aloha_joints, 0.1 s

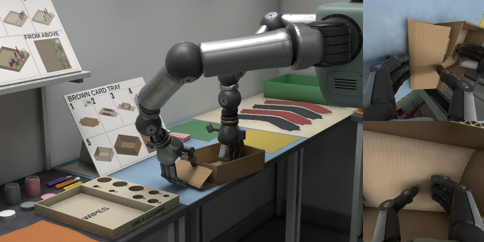R joints 91 10 -120 94 -62 -2 -92, 471 -37 19, 0 -3 -100, -7 -100 3, 26, tips 0 -20 142, 23 24 145, 0 24 145, -23 24 145. L joints 85 40 -117 81 -42 35 -150, 531 150 42, -19 -59 -79, -23 -75 62, 55, tips 0 37 145, 23 -36 146, 0 -36 147, -23 -36 147. Torso joints 765. Base. Camera -358 1613 646, 51 -82 -25, -85 -52 -1
[1.486, 0.696, -2.042, 1.406, -0.735, 0.617, -2.615, 0.44, 0.000, 0.037, 0.145, 0.023, -0.036, 0.146, 0.000, -0.036, 0.147, -0.023, -0.036, 0.147, 1.583, 0.173, -2.087, 1.648, -1.087, -0.034, -1.600, 0.21, 0.000, -0.020, 0.142, 0.023, 0.024, 0.145, 0.000, 0.024, 0.145, -0.023, 0.024, 0.145, 0.765, 0.000, 0.000, 0.000]

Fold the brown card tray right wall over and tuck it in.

[1.493, 0.693, -2.041, 1.414, -0.742, 0.605, -2.607, 0.42, 0.000, 0.036, 0.145, 0.023, -0.036, 0.146, 0.000, -0.035, 0.147, -0.023, -0.035, 0.147, 1.570, 0.168, -2.097, 1.635, -1.080, -0.038, -1.607, 0.30, 0.000, -0.029, 0.145, 0.023, 0.027, 0.146, 0.000, 0.027, 0.147, -0.023, 0.028, 0.146, 0.764, 0.000, 0.000, 0.000]
